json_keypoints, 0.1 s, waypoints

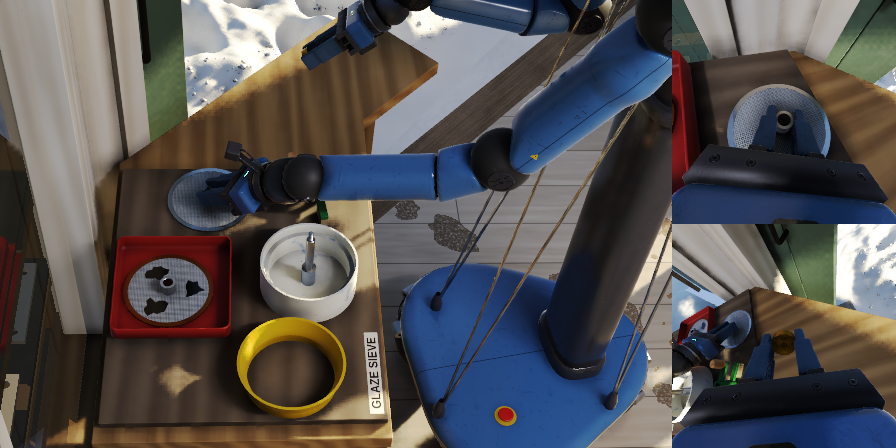R 456 -251 163, 78 -6 -62, -28 -93 -26, 31. L 671 -68 39, 63 -51 -59, -63 -78 0, 24. Camera 831 1218 1507, -19 -61 -77, -97 23 6
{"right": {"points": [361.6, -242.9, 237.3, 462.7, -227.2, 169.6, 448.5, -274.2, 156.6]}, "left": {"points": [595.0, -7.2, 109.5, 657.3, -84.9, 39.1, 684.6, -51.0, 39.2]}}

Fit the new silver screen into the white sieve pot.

{"right": {"points": [361.3, -242.8, 237.6, 458.2, -241.3, 166.0, 452.6, -259.8, 160.9]}, "left": {"points": [595.3, -6.7, 163.0, 664.8, -75.6, 92.9, 677.3, -59.9, 92.8]}}
